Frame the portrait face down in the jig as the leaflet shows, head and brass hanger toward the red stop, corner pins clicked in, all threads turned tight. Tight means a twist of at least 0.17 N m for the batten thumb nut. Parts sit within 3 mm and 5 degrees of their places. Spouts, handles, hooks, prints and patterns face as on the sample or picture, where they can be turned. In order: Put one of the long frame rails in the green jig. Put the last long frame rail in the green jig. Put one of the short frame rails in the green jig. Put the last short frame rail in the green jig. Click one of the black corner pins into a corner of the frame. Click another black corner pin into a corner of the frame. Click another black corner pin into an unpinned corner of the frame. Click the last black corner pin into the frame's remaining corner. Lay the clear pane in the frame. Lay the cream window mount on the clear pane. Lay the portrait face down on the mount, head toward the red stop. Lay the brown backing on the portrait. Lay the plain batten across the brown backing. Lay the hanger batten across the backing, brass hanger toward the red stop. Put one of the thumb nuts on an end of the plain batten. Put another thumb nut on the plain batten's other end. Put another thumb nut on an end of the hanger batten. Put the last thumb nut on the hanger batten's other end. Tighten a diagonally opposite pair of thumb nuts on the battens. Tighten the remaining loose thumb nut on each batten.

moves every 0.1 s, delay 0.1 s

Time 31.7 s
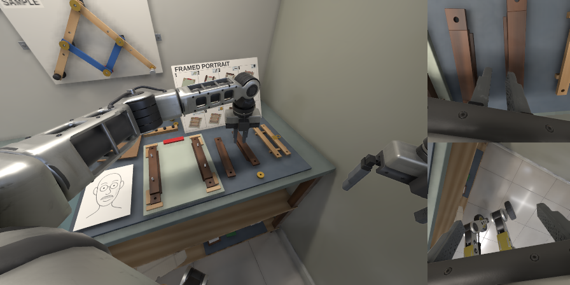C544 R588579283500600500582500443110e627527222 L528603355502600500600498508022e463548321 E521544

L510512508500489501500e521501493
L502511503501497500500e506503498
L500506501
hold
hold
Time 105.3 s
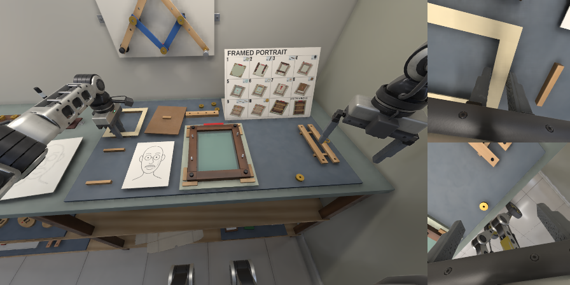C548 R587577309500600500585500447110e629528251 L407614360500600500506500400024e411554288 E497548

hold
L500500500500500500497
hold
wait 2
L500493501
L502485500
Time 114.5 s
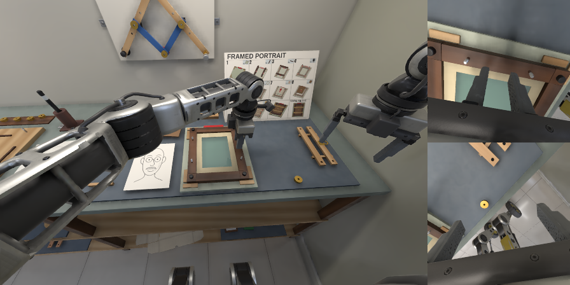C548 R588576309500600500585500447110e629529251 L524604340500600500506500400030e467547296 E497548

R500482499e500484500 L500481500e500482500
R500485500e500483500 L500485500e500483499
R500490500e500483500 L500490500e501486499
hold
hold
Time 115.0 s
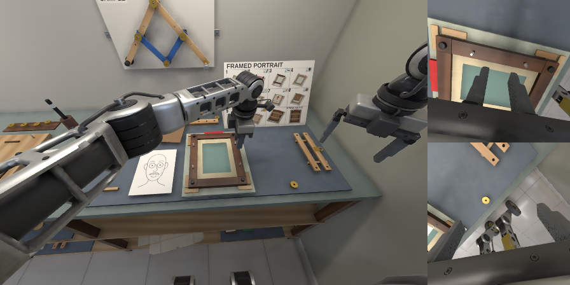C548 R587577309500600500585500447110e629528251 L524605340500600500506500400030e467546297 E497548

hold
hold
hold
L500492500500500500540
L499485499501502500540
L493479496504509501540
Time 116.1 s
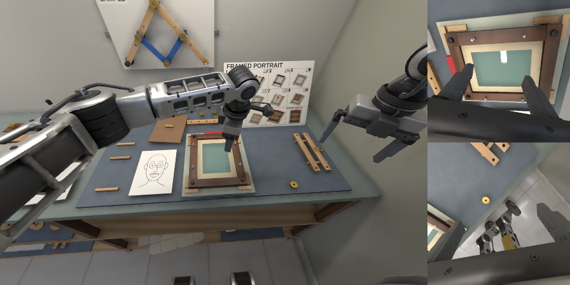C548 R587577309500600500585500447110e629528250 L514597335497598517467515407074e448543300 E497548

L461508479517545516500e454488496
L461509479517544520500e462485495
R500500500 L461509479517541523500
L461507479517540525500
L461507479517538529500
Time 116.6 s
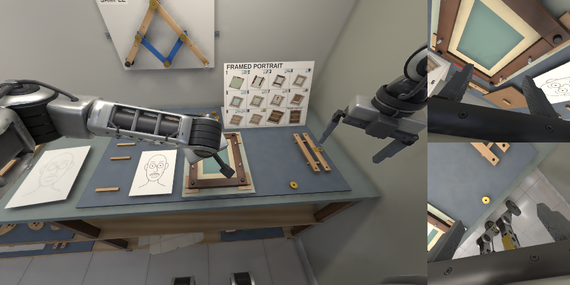C548 R587577309500600500585500447110e629528250 L493603325495586551407515467074e426538298 E497548

L461507479517535531500
L461507480516533534500
L460506480516531536500e497503498
L460506479517528538500e490523494
L460507478517525540500e482535489
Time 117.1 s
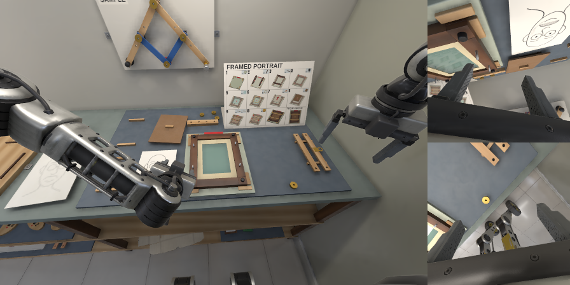C548 R587577309500600500585500447110e629528251 L472606314494562579413458527074e420533297 E497548

L461506478517522542500e471544478
L462506478516519543500e454550461
L466507480515515539500e452544453
L472508484513512533500e462530456
L483510490509508521500e477519468
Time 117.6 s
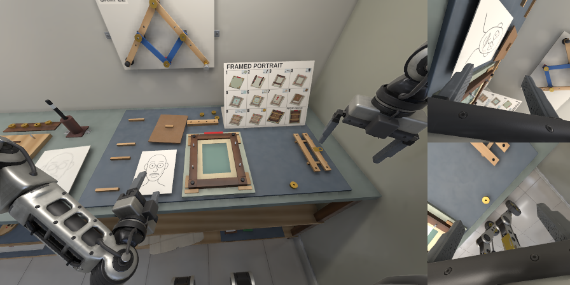C548 R587577309500600500585500447110e629528251 L451610303493531595478407529074e402555282 E497548

L494513497504504509500e488514479
L500511500e495510488
hold
L500501500
hold
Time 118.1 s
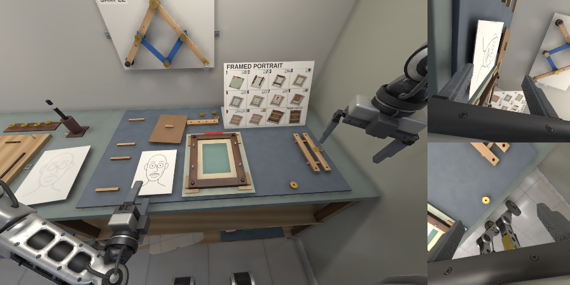C548 R587577309500600500585500447110e629528250 L447615300495522597499402522074e395562271 E497548

L500500501
L501503503e500502498
L502508507499499500500e499506494
L502509509e498507492
L502506511e498504495
L501503511e498500497
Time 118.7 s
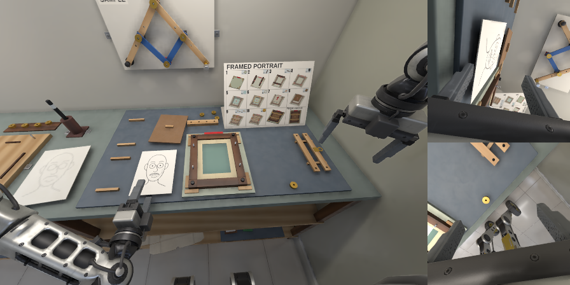C548 R587577309500600500585500447110e629528251 L448617302494523597499403523074e395564269 E497548

L500502512e497499497
L499502511e498499498
Le499500499
hold
hold
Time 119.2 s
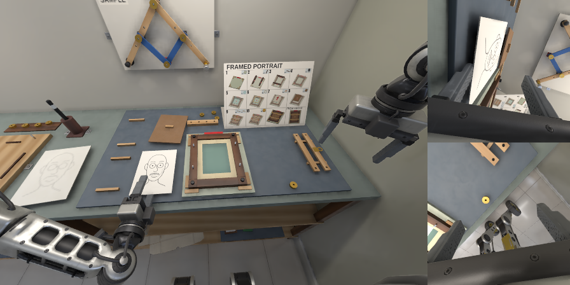C548 R587577309500600500585500447110e629528251 L448618306494524597499403524073e393563268 E497548

L499502505
L499502507502501500500e499502497
Le498502496
hold
hold
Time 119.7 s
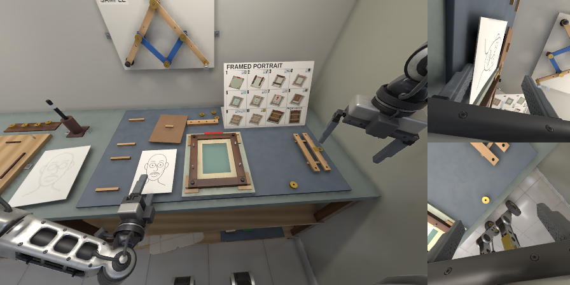C548 R587577309500600500585500447110e629528251 L448617307495523597499403523073e393564267 E497548

L499502504501500500460
L499502504501500500460
L499502504501500500460
L500500501501500500465
hold
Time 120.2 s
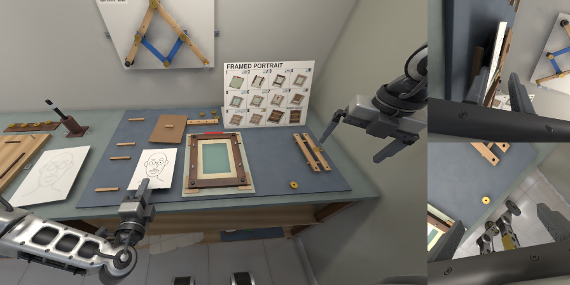C548 R587577309500600500585500447110e629528250 L447618308495522597499402522015e393564266 E497548

hold
hold
hold
L500492499e495498494
L501483500500500498500e489496488
L505473506499498491500e487495484
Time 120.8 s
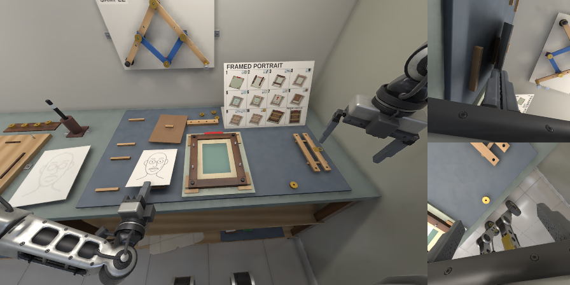C548 R587577309500600500585500447110e629528250 L448617308495522598499402522001e392564266 E497548

L510465513499495483500e490493491
L517460520499493473500
L523460526498491464500
L526461528498489459500
L527464527498487457500
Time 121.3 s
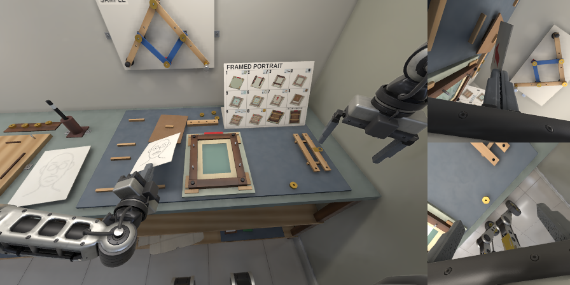C548 R587577309500600500585500447110e629528251 L454599316494527596460411522001e389561264 E497548

L528467525498486456500
L528468522498485455500
L528470518498484456500
L529472515498484456500e532515519
L529479510498483457500
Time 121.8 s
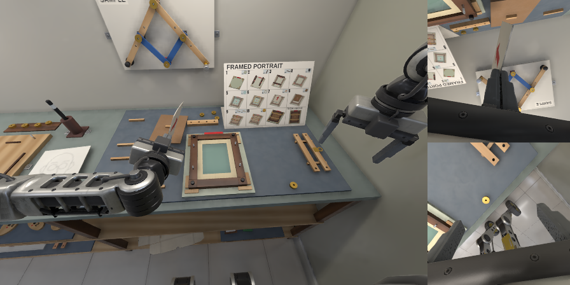C548 R587577309500600500585500447110e629528251 L469581328494536593405470506001e400566273 E497548

L529488505498482457500
L530497500498481457500
L530503497498480458500
L530509493498479459500
L530513490498478459500
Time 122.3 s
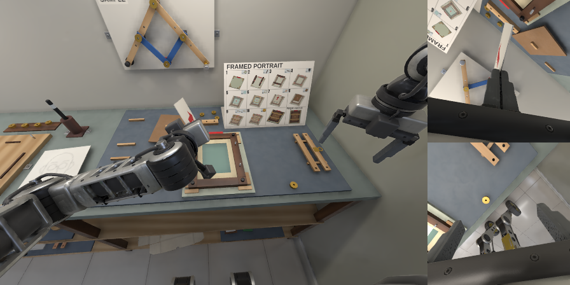C548 R587577309500600500585500447110e629528251 L485576330495545589416546472001e421579277 E497548

L530514486498477459500
L530515484498477460500
L528516484498479464500
L523516486498482469500
L514517491499489481500
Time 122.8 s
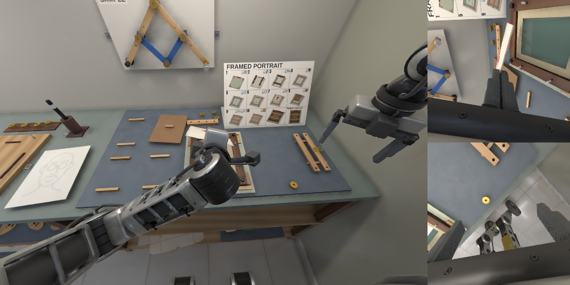C548 R587577309500600500585500447110e629528251 L501583323495553585483583447001e444594264 E497548

L505517496
L501511500500500499500
hold
hold
hold
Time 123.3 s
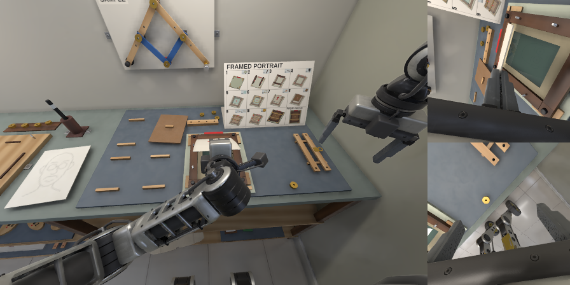C548 R587577309500600500585500447110e629528251 L505590321496554584503584446001e447597258 E497548

L501503501500500502500
L502507501499500503500
L503510502499500504500
L503512502500500504500
L502512502501500501500
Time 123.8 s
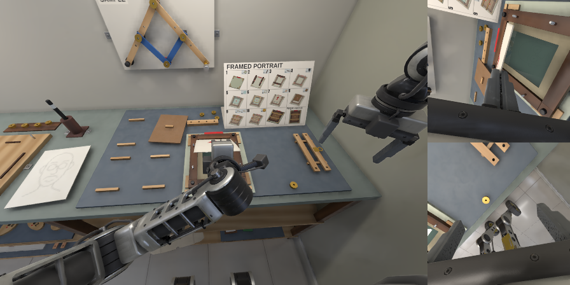C548 R587577309500600500585500447110e629528251 L505592321494555583500583445001e448597258 E497548

L501512501501500498500
L499513502502500497500
L497513503502500497500
L497511503503500498500
L498507503503500499500
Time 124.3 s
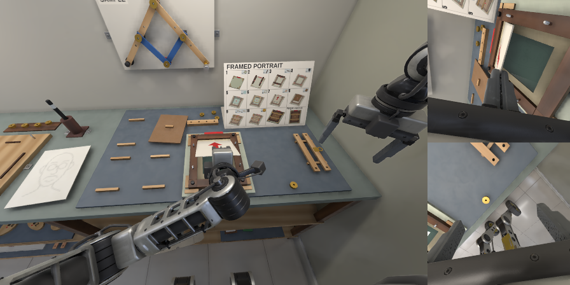C548 R587577309500600500585500447110e629528251 L505599322495553585502585447001e445598256 E497548

L499503502
L500501501
hold
hold
L500500500500500500527
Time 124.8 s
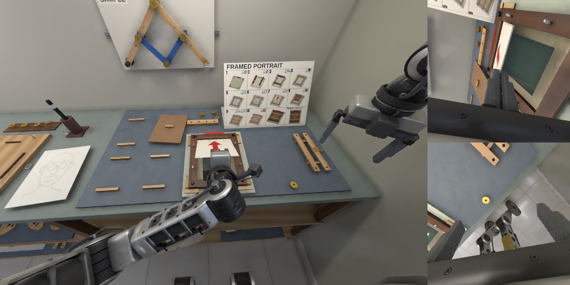C548 R587577309500600500585500447110e629528251 L505601323495551586503586449001e443599255 E497548

hold
hold
hold
hold
L500502499497500500500
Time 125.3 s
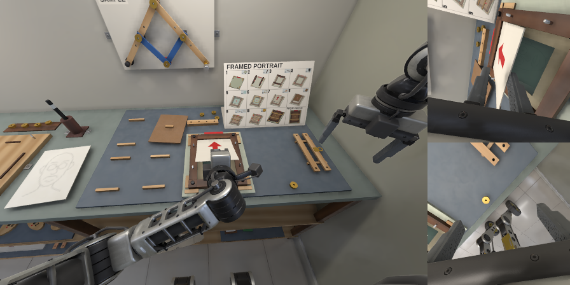C548 R587577309500600500585500447110e629528251 L505601323495551586503586449027e443599255 E497548

L500506499493500500500
L501512497487500499500
L501518495482500499500
L500522494478500499500
L500526494475500499500
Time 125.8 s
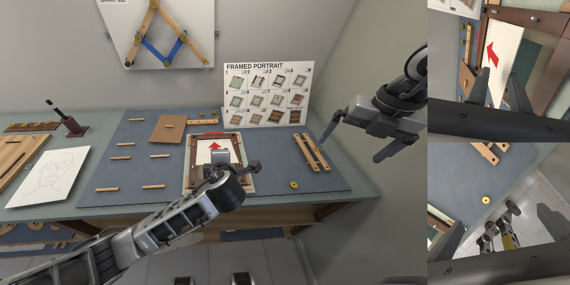C548 R587577309500600500585500447110e629528251 L505606322496565576503576435027e446599255 E497548

L500525495476500498500
L500522496479500498500
L500517497484500499500
L500511498489500500500
L500505497
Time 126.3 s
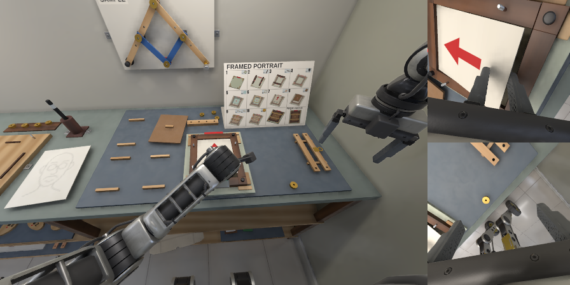C548 R587577309500600500585500447110e629528250 L505618320498589545505545411027e452598257 E497548

L501502496
L500501494
L500500495
L500500497
hold
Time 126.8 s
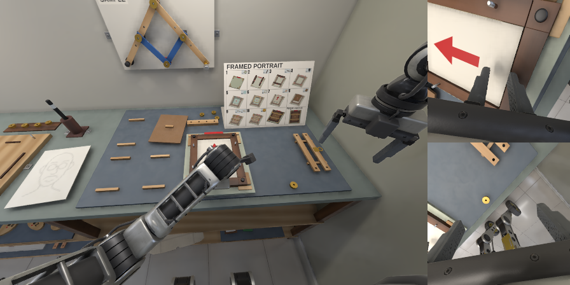C548 R587577309500600500585500447110e629528251 L505619317497591541505541409027e453598256 E497548

hold
L500493498
L499486498500499499500
L492482507500494497500
L482484518500488494500
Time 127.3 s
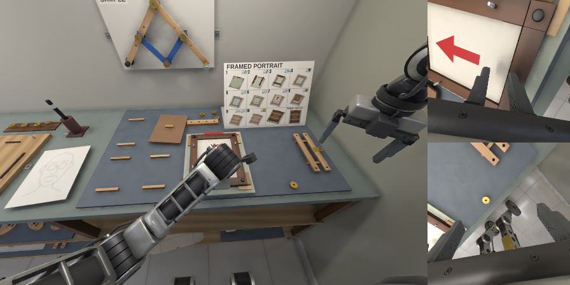C548 R587577309500600500585500447110e629528251 L505616317498591541505541409027e453598256 E497548

L473490530500482491500
L467496538500478489500
L464499541500476489500
L464499541500476489500
L465499541501476489500
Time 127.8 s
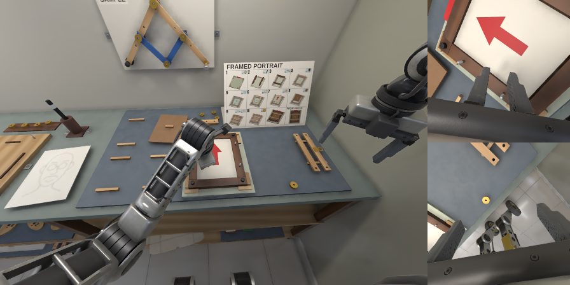C548 R587577309500600500585500447110e629528251 L491612333499592540541537417027e452596261 E497548

L465499541501477488500
L465500541500477488500
L464501542500476489500
L465501542500476489500
L465501541500477489500
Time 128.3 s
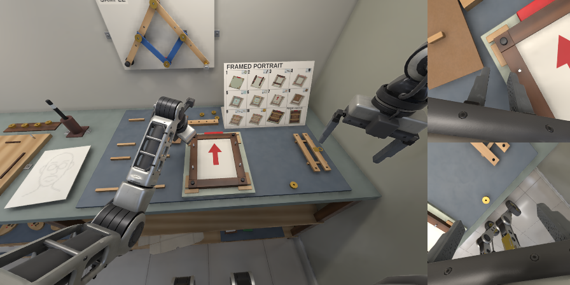C548 R587577309500600500585500447110e629528250 L472612355501592540579524443027e451590270 E497548

L465501541500477489500
L465502540500477489500
L468502538500478490500
L472503533500481492500
L482508522500488495500
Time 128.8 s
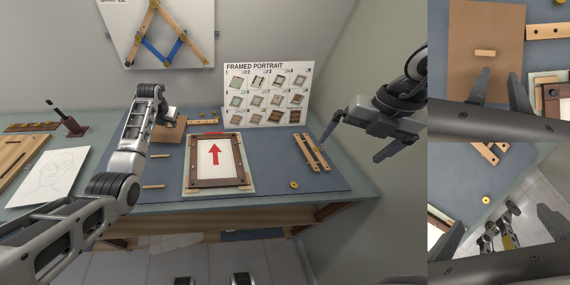C548 R587577309500600500585500447110e629528250 L454613376504592540598504481027e449577284 E497548

L492512511500495498500
L498509504
hold
hold
L501505500501500501524
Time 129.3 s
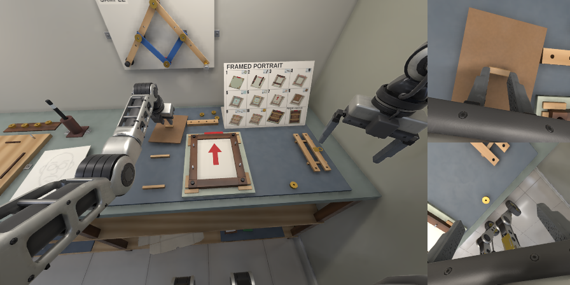C548 R587577309500600500585500447110e629528250 L449616382504592540600499492027e447571289 E497548

L502510501
L502512501
L501511502
L501511502501500500500
L501509502
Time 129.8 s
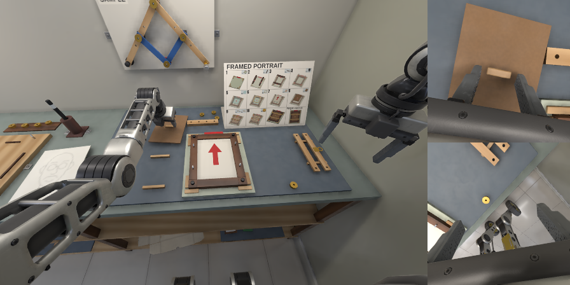C548 R587577309500600500585500447110e629528251 L450621383503591541600500492051e447571288 E497548

L500506501
hold
hold
L500500500500500500460
L500500500500500500460
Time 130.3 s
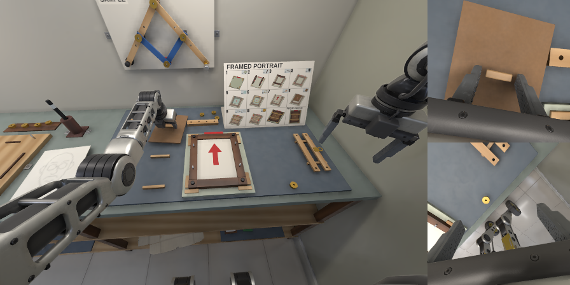C548 R587577309500600500585500447110e629528251 L450623384503591541600500492051e447571289 E497548

L500500500500500500462
hold
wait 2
L500493500
L502485499
L509477493
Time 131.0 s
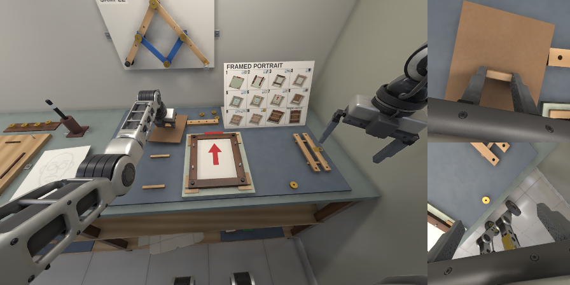C548 R587577309500600500585500447110e629528250 L450622383503591541600500492037e447571289 E497548

L519475484499499501500
L530479475499498501500
L537485468499497501500
L541491464498497501500
L541494464498497501500e518517479
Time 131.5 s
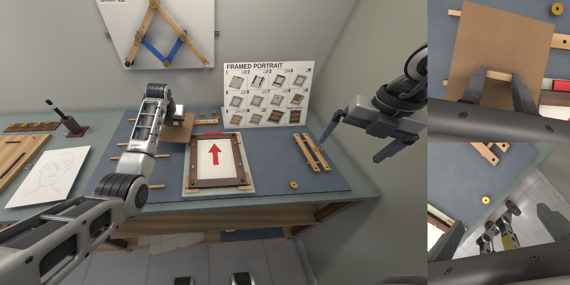C548 R587577309500600500585500447110e629528251 L464611372500592540600502495037e454579282 E497548

L542497465498497500500e512515481
L542499465499497500500e507513483
L542499464499497501500e505511486
L542499464498497501500e507508487
L542499464498497500500e509506489
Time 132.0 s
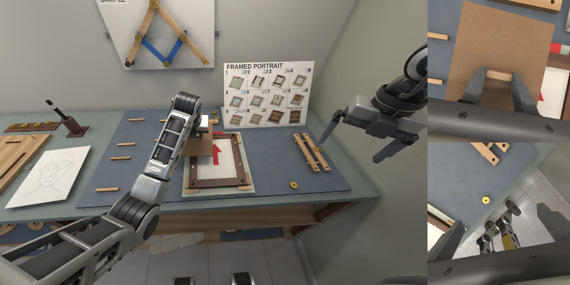C548 R587577309500600500585500447110e629528251 L485610352497592538600503501037e460587272 E497548

L541500465498497500500e510504490
L535504470499498501500e509504492
L526509478499498501500e503503495
L514514488e498503496
L505516496
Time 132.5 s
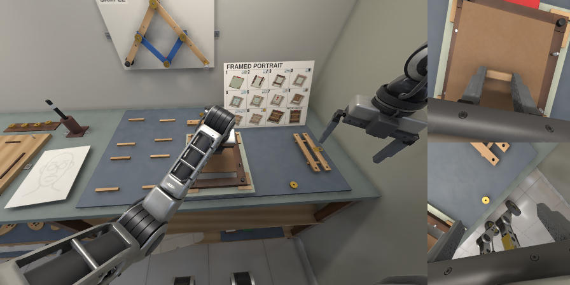C548 R587577309500600500585500447110e629528251 L503612337494593536600504506037e464590267 E497548

L500511500
hold
L500500500
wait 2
L500501501
L500503501
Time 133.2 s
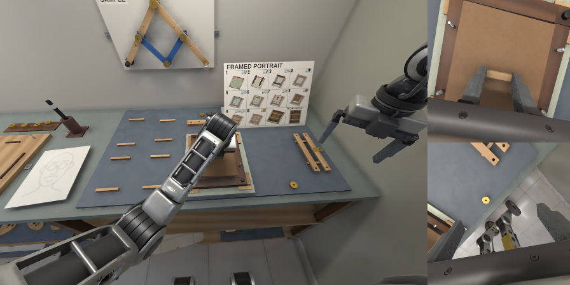C548 R587577309500600500585500447110e629528250 L504616337494593536600504506037e463591266 E497548

L500504501501501500500
L500505501
L501503502
L502502503
L502501503501500499500
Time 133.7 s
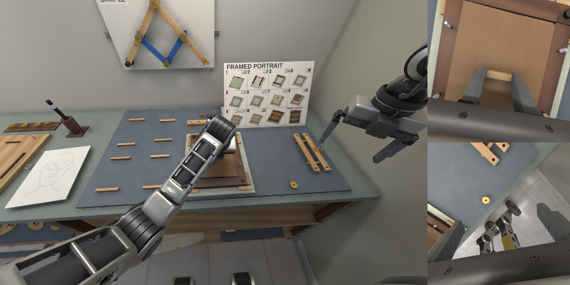C548 R587577309500600500585500447110e629528251 L504618338494593536600504505037e463591265 E497548

L501502502501500498500
L500503500501500498500
L499503500501500498500
L499503499502500498500
L500504499503500499500
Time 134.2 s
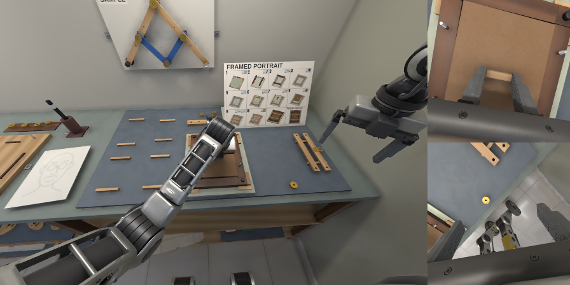C548 R587577309500600500585500447110e629528250 L504619338497592538600501505037e463592265 E497548

L500504499503500500500
L500502500
L500501500501500500500
hold
hold
L500501500500500500515
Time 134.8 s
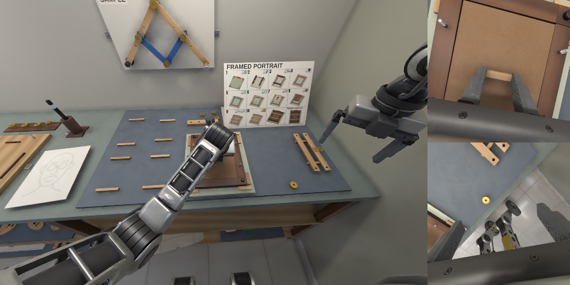C548 R587577309500600500585500447110e629528251 L504621338498591541600500505037e461593263 E497548

hold
hold
hold
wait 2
R501503503500506500460 L500494499
R502507507500514500460 L500485497
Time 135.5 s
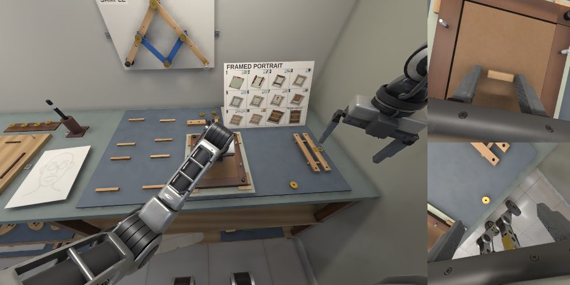C548 R587577309500600500585500447110e629528251 L504621338498591541600500505052e461593263 E497548

R504513513500525500460 L497472495
R505518518500534500463 L491466492499500500500
R506522522500542500500 L477469488497501501500
R506523523500544500500 L464478485495502501500
R505517517500534500500 L468488488496503501500
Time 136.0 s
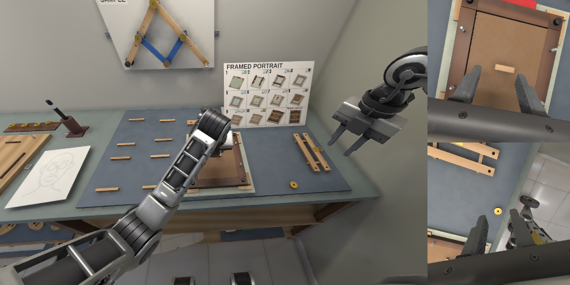C548 R589585317500600500549500413034e628529256 L499608334498592540600501504052e460593264 E497548

R503510510500520500500 L480494493497502501500
R502506506501513500500 L488496495
R502506505501511500500 L489496496498500500500
R501506506500511500500 L488497496498501500500
R501506506500511500500 L488497496
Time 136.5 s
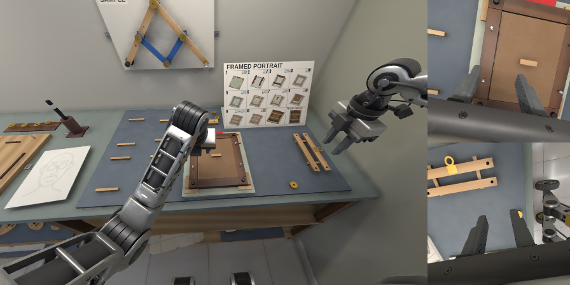C548 R591591323500600500510500400034e626530260 L488603330498594535600501501052e454594264 E497548

R501506506500511500500 L495492500502502500500e468492516
R502505506500512500500 L496491500501503500500e431472539
R503509510500519500500 L478497492496501501500e413457540
R504517517500533500500 L458496483492500501500e422459521
R506524522500545500500 L451489479492502500500e435466503
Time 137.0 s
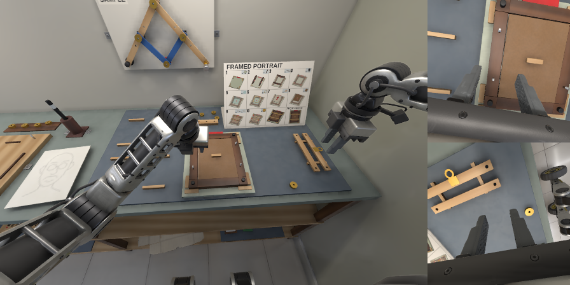C548 R592594327500600500484500401034e625531263 L482600328498594534600503498052e431584275 E497548

R507526525500549500500 L451484480493503500500e441466495
R507526526500550500500 L451484481493504501500e443462490
R507525526500550500500 L450484481492504501500e445458485
R507524524500547499500 L450484481492503500500e448456478
R506523521500543499500 L451484481493503500500e455463471
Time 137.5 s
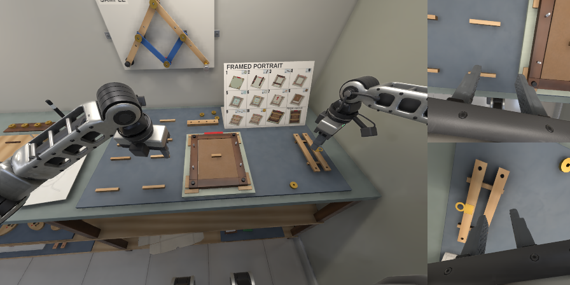C548 R596608340499600499414499449034e619535274 L456593318498598522600504492052e399565272 E497548

R504520516501533499500 L451484481493504500500
R503518509501518500500 L451484481493504500500
R501514503501506500500 L451484481494503500500
R500507501 L452484481494503500500
L453484481494504500500
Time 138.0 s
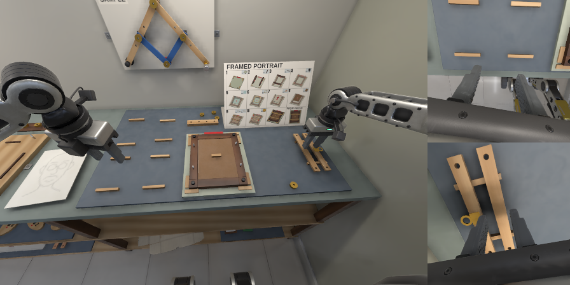C548 R598618347500600500400500495034e613540280 L430584308500599510599502486052e379549254 E497548

L456485483494504500500
L464488486495503501500
L475492491496502501500
L485495495
L493498498499500500500
